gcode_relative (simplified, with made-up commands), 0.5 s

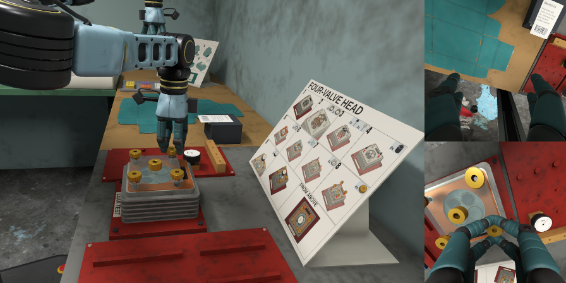R 403 -332 921, 0 0 -100, 57 82 0, 0, tips 19 -4 129, 19 2 129, -19 3 129, -19 -4 129. L 518 134 1090, 0 0 -100, 0 -100 0, 112, tips 19 66 131, 19 -66 131, -19 -66 131, -19 66 131. Base. Camera 155 -934 1213, 47 80 -38, 87 -48 7

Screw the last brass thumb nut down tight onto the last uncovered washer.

T1 G91 G1 X-0.1 Y-0.1 Z0.4 A0.1 B-0.2 C62.8 S18.4
T1 M100 (thumb) 0.2 -12.3 2.7
T1 M100 (index) 0.0 15.3 4.1
T1 M100 (middle) 0.0 14.5 3.4
T1 M100 (ring) 0.0 -15.5 4.1
T2 G91 G1 X-0.1 Y0.4 Z0.0
